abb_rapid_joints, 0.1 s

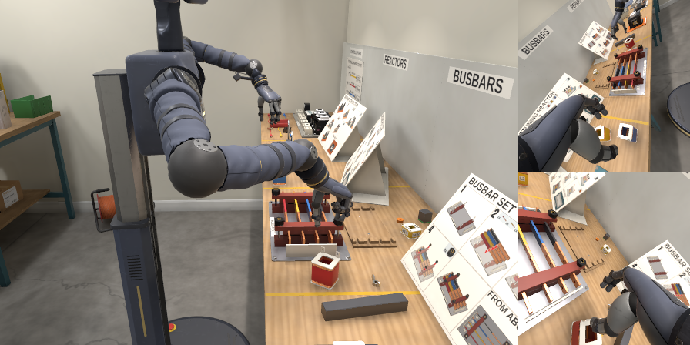R joints 37 77 -57 126 49 -49 35, 444 -277 1003, 0 0 -100, 93 37 0, 57, tips 14 11 124, 23 83 126, 6 83 125, -10 40 66, -21 39 60. L joints 33 107 -44 120 128 -48 -54, 372 372 1121, 0 -1 -100, -55 84 0, 58, tips 15 -10 125, 24 -83 125, 6 -83 126, -10 -40 66, -21 -39 59. Torso joints 820. Base. Camera 171 -1121 1464, 10 93 -36, 99 -11 -1
T_ROB_R: MoveAbsJ [37.1,76.9,-57.4,126.3,49.4,-48.7,34.8], vmax, fine, tool0;
T_ROB_R: g_MoveTo 57.0;
T_ROB_R: Set_thumb [14.5,11.0,124.0];
T_ROB_R: Set_index [23.3,83.0,125.6];
T_ROB_R: Set_middle [6.3,83.1,125.3];
T_ROB_R: Set_ring [-9.8,40.4,65.9];
T_ROB_R: Set_little [-21.5,38.9,59.7];
T_ROB_L: MoveAbsJ [32.8,107.0,-44.2,120.3,128.1,-47.8,-53.7], vmax, fine, tool0;
T_ROB_L: g_MoveTo 57.7;
T_ROB_L: Set_thumb [15.4,-10.3,124.6];
T_ROB_L: Set_index [24.1,-82.8,125.4];
T_ROB_L: Set_middle [5.9,-83.3,125.6];
T_ROB_L: Set_ring [-9.9,-40.0,66.3];
T_ROB_L: Set_little [-21.5,-39.1,59.2];
Set_torso [819.9];
Set_base [0.0,0.0,0.0];

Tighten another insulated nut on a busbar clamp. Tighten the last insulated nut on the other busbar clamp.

T_ROB_R: MoveAbsJ [37.0,77.1,-57.4,126.4,49.3,-48.6,34.9], vmax, fine, tool0;
T_ROB_R: g_MoveTo 57.4;
T_ROB_R: Set_thumb [14.6,10.9,124.0];
T_ROB_R: Set_index [23.3,83.1,124.8];
T_ROB_R: Set_middle [6.3,82.9,125.3];
T_ROB_R: Set_ring [-9.8,40.4,65.1];
T_ROB_R: Set_little [-21.3,38.9,59.8];
T_ROB_L: MoveAbsJ [32.9,106.8,-44.3,120.1,128.3,-48.1,-54.4], vmax, fine, tool0;
T_ROB_L: Set_thumb [15.5,-10.4,124.6];
T_ROB_L: Set_index [24.8,-83.0,125.5];
T_ROB_L: Set_ring [-9.9,-40.3,65.6];
T_ROB_L: Set_little [-21.0,-38.9,58.7];
Set_base [0.0,0.0,-6.1];
